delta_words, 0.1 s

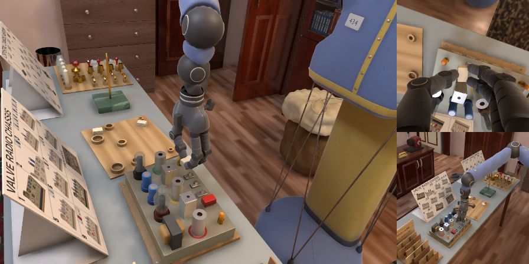R 12 534 677, 1 100 0, 67 0 -75, 15, tips 0 -20 175, 15 18 178, -15 18 178. Base. Camera 651, 4 55 83, 100 -8 0

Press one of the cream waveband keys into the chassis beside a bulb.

R right 6 down 5 near 9 cw 9 close 15t500529485i500477490m500476489 B500500500
